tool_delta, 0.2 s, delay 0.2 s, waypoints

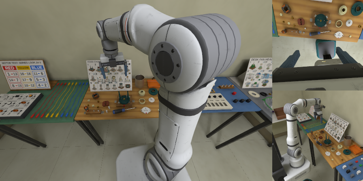R -119 333 458, 0 100 0, 98 0 21, 110. Base. Camera 710, 0 71 71, 100 0 0

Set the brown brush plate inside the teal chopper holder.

R505492516500500490500 B500500500
